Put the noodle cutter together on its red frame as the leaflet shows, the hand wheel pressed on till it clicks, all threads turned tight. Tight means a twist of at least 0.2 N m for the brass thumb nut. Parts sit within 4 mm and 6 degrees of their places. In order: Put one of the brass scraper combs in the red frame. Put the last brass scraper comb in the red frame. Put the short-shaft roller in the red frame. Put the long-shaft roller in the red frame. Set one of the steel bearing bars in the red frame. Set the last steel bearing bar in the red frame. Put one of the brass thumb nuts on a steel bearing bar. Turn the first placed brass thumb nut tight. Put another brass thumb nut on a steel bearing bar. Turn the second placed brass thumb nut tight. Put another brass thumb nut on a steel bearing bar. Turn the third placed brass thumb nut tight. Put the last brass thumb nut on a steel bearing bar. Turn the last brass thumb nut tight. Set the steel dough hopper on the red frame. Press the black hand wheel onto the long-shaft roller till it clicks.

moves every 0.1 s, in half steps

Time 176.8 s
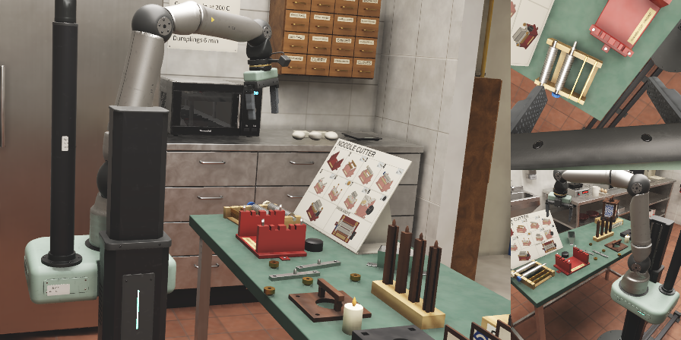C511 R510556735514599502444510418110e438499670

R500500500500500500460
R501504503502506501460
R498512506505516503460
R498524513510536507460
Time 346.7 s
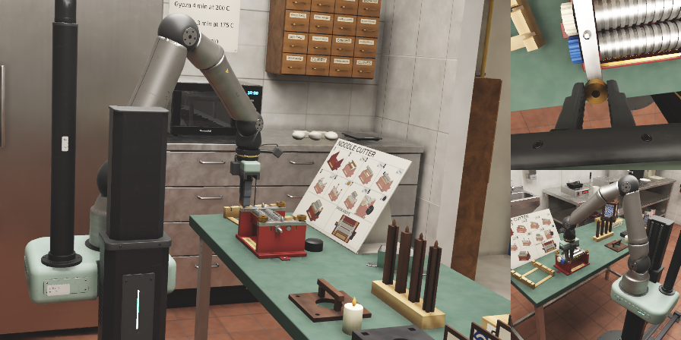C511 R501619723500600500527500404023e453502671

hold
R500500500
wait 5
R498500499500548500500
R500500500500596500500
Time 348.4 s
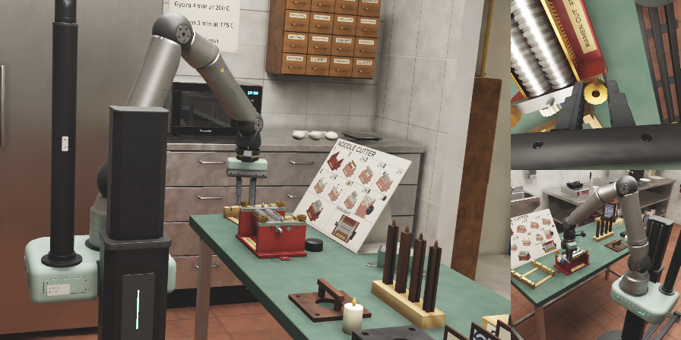C511 R501619723500600500400500504023e449502677

R498500499500612500500e496500502
R498500499500614500500
R498500499500614500500
R498500499500612500500
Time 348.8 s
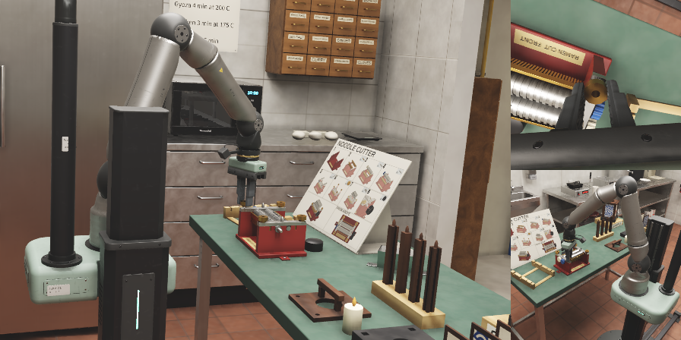C511 R501619723500600500439500579023e448502678

R498500499500612500500
R498500499500612500500
R498500499500612500500
R498500499500614500500
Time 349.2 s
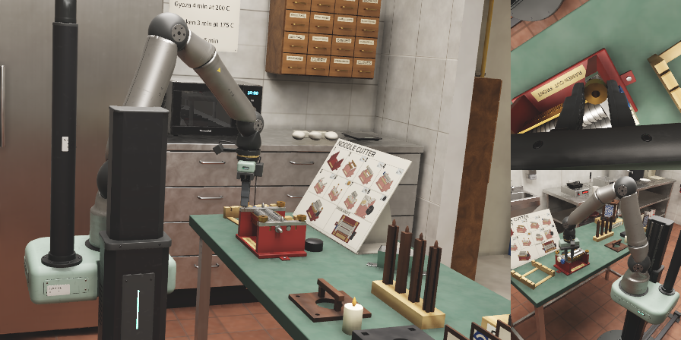C511 R501619723500600500520500598023e446502680

R498500499500614500500
R498500499500612500500
R498500499500612500500
R498500499500614500500e497500505
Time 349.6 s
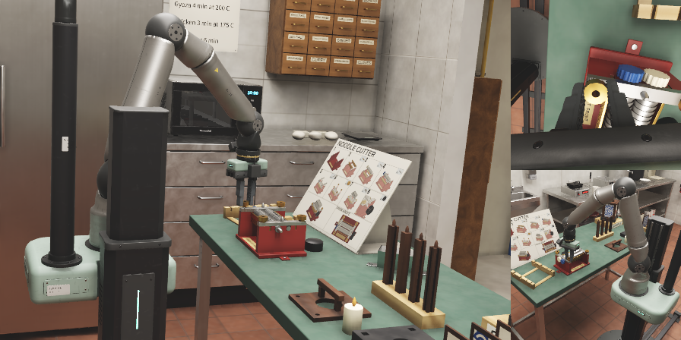C511 R501619723500600500588500548023e444502683

R498500499500612500500
R498500499500612500500
R498500499500614500500
R498500499500606500500
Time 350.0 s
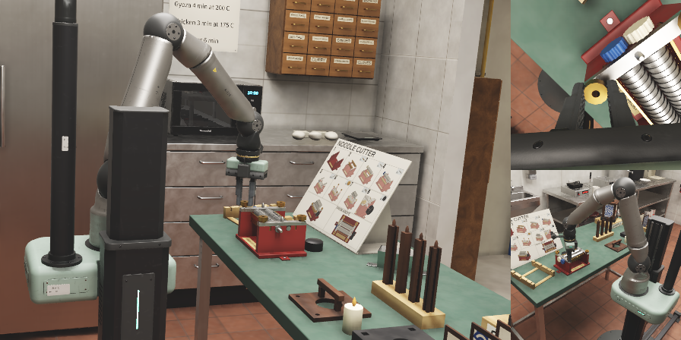C511 R501619723500600500597500474023e442503685

R498500499500564500500
R498500499500522500500
hold
hold
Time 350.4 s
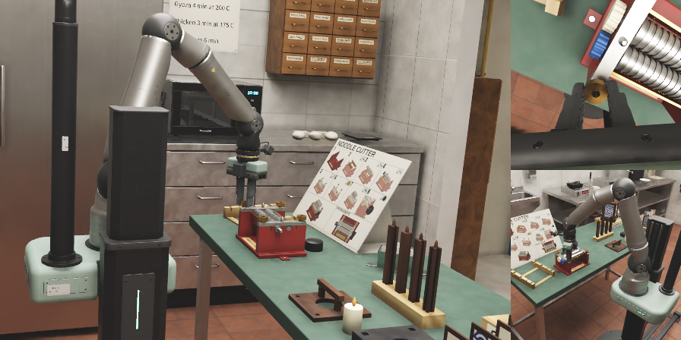C511 R501619723500600500578500438023e441503686

R498500499499450502512
R498500499499402502500
R500500500500388500500
R502500501500388500500
